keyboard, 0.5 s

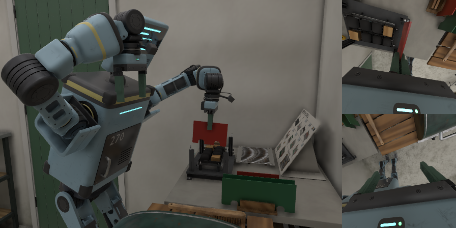R -118 90 823, 0 100 0, -41 0 -91, 110. L 172 282 1222, -6 100 2, -29 0 -96, 3. Base. Camera 532, 0 18 98, 100 2 0

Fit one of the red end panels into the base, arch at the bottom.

L> a2 f26 w1 x3
